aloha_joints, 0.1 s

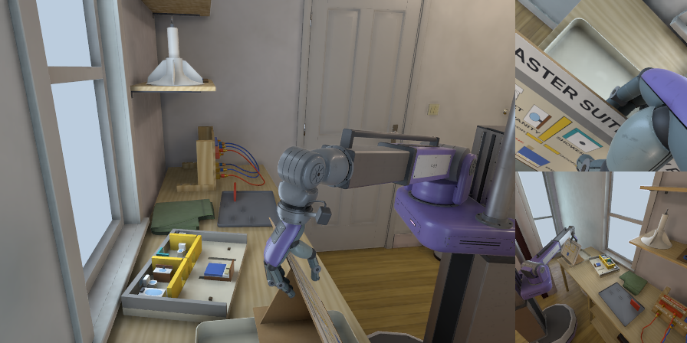R joints -47 99 236 -3 -94 33, 520 533 1076, -50 -13 -86, 83 20 -52, 40, tips 15 20 122, 21 75 123, 4 75 123, -13 76 120, -27 76 107. Torso joints 692. Base. Camera 562 1071 1471, 8 -95 -30, -100 -9 1
[-0.823, 1.731, 0.236, -0.056, -1.646, 0.573, 0.43, 0.015, 0.020, 0.122, 0.021, 0.075, 0.123, 0.004, 0.075, 0.123, -0.013, 0.076, 0.120, -0.027, 0.076, 0.107, 0.692, 0.000, 0.000, 0.000]

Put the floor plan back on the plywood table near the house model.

[-0.823, 1.731, 0.236, -0.056, -1.646, 0.573, 0.35, 0.015, 0.024, 0.122, 0.021, 0.071, 0.123, 0.004, 0.070, 0.123, -0.013, 0.071, 0.120, -0.028, 0.067, 0.108, 0.692, 0.000, 0.000, 0.000]
